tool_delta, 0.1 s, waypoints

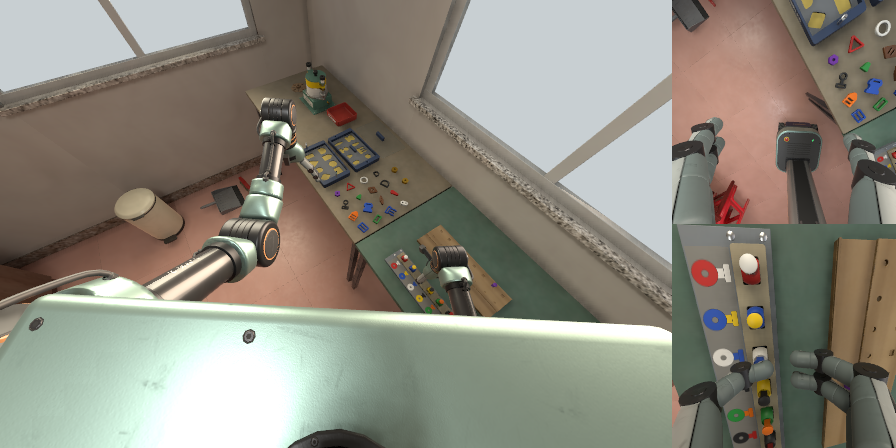R 336 803 220, 15 98 9, 83 -17 53, 16, tips 0 -19 133, 12 14 130, -12 14 130. L -137 591 489, 0 100 0, 100 0 -5, 126, tips 0 75 145, 12 -74 147, -12 -74 147. Base. Camera 852, 0 88 47, 100 0 0

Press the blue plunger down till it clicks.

R498499502500500500506t500495502i500501500m500501500 L500500500 B500500500
